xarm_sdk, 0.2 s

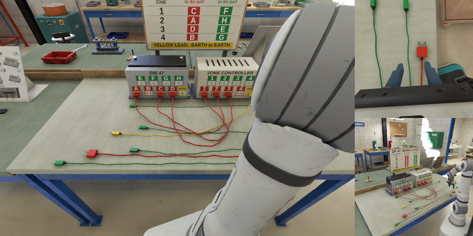R 249 -375 87, -9 -41 -91, -97 24 -1, 46. Base. Camera 3 125 550, 70 -22 -68, -30 -95 0
arm.set_servo_cartesian([248.8, -375.0, 86.6, -179.5, -24.8, -103.9])
arm.set_gripper_position(354)
base.move(0.0, 0.0, 0.0)

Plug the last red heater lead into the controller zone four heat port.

arm.set_servo_cartesian([223.1, -395.1, 74.4, -180.1, -25.3, -109.2])
base.move(0.1, 0.0, 0.0)
